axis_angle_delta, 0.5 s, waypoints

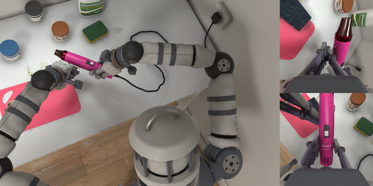R 520 -1 136, 32 35 -88, 74 -67 0, 38. L 554 85 125, 38 -47 -80, 54 -59 60, 0. Camera 101 176 1131, 26 -26 -93, -42 -90 14

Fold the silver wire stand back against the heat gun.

right position: 0.0 0.0 0.1; rotation: 0.56 -0.66 0.50 0.2; gripper: 0.0
left position: -0.7 -0.2 1.1; rotation: -0.46 0.58 -0.68 0.2
